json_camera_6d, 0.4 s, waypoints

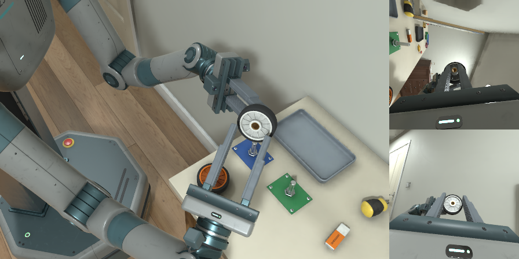R 99 13 724, 38 -92 11, 90 34 -26, 53. L 129 -24 785, 44 56 -71, 15 -82 -55, 23. Camera 1619, -1 -59 -81
{"right": {"position": [0.099, 0.013, 0.724], "rotation": [-0.201, -0.194, -0.960, 0.904, 0.340, -0.258], "gripper": 0.053}, "left": {"position": [0.129, -0.024, 0.785], "rotation": [0.887, -0.137, 0.440, 0.148, -0.819, -0.554], "gripper": 0.023}}

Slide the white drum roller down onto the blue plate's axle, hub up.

{"right": {"position": [0.080, 0.038, 0.694], "rotation": [-0.081, -0.456, -0.886, 0.897, 0.355, -0.264], "gripper": 0.082}, "left": {"position": [0.131, -0.028, 0.794], "rotation": [0.903, -0.221, 0.368, 0.084, -0.749, -0.657], "gripper": 0.000}}
